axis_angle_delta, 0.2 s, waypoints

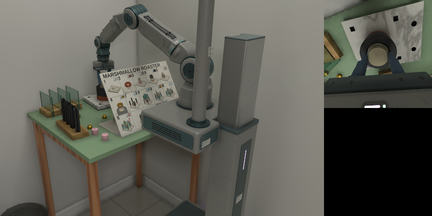R 703 26 128, 0 0 -100, -26 -97 0, 48. Base. Camera -675 960 617, 65 -67 -37, -71 -70 2

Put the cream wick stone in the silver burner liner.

position: 0.0 -0.1 -0.5; gripper: 3.8
